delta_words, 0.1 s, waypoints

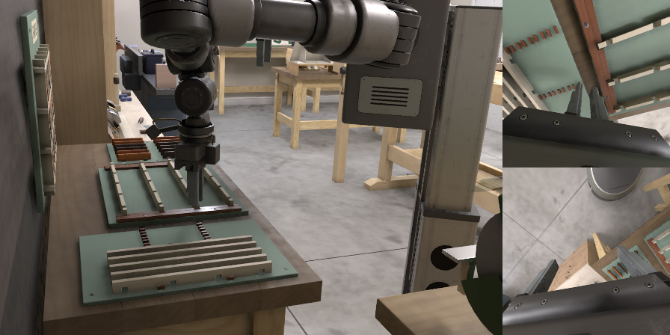R 45 173 1638, 0 100 0, -21 0 -98, 110. L -98 381 994, 0 100 1, 24 -1 97, 15. Camera 437, 1 30 95, 100 -4 0

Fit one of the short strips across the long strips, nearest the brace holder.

R right 0 L left 4 near 81 ccw 20
